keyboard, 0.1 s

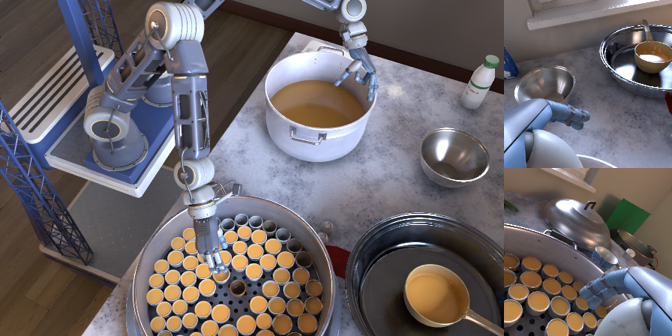R -76 1015 492, 29 95 -14, -7 -13 -99, 52, tips 13 7 105, 20 72 105, 5 71 105, -8 34 55. L 277 915 948, -39 77 -50, -92 -28 28, 81, tips 13 10 103, 20 -89 104, 6 -90 106, -9 -34 55. Camera 1973, 0 80 60, 100 1 0

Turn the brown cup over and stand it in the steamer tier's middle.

R> r1
